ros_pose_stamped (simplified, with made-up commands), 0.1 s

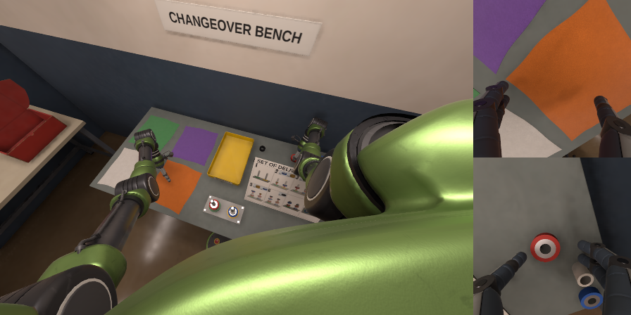R 408 -577 50, 3 -4 -100, 52 -85 5, 78, tips 0 -48 145, 12 47 147, -12 47 147. L 599 220 84, 0 0 -100, -100 0 0, 126, tips 0 75 145, 12 -74 147, -12 -74 147. Base. Head -22 62. Camera 95 -26 941, 43 -17 -88, -37 -93 0
right_pose: {position: {x: 0.4084, y: -0.5771, z: 0.0504}, orientation: {x: 0.963, y: 0.270, z: 0.009, w: 0.023}}
right_gripper: {position: 0.0784}
right_thumb: {thumb_x: 0.0000, thumb_y: -0.0483, thumb_z: 0.1453}
right_index: {index_x: 0.0115, index_y: 0.0470, index_z: 0.1466}
right_middle: {middle_x: -0.0115, middle_y: 0.0473, middle_z: 0.1467}
left_pose: {position: {x: 0.5994, y: 0.2198, z: 0.0836}, orientation: {x: 0.707, y: -0.707, z: -0.001, w: 0.000}}
left_gripper: {position: 0.1261}
left_thumb: {thumb_x: 0.0000, thumb_y: 0.0752, thumb_z: 0.1454}
left_index: {index_x: 0.0115, index_y: -0.0741, index_z: 0.1465}
left_middle: {middle_x: -0.0115, middle_y: -0.0741, middle_z: 0.1465}
base: {forward: 0.0000, left: 0.0000, turn_left: 0.000}
head: {pan: -0.383, tilt: 1.083}

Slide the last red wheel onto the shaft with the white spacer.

right_pose: {position: {x: 0.4038, y: -0.5725, z: 0.0371}, orientation: {x: 0.957, y: 0.291, z: 0.001, w: 0.005}}
right_gripper: {position: 0.0790}
right_thumb: {thumb_x: 0.0000, thumb_y: -0.0479, thumb_z: 0.1453}
right_index: {index_x: 0.0115, index_y: 0.0467, index_z: 0.1466}
right_middle: {middle_x: -0.0115, middle_y: 0.0477, middle_z: 0.1467}
left_pose: {position: {x: 0.5992, y: 0.2198, z: 0.0835}, orientation: {x: 0.707, y: -0.707, z: -0.001, w: 0.001}}
base: {forward: -0.0001, left: 0.0001, turn_left: 0.000}
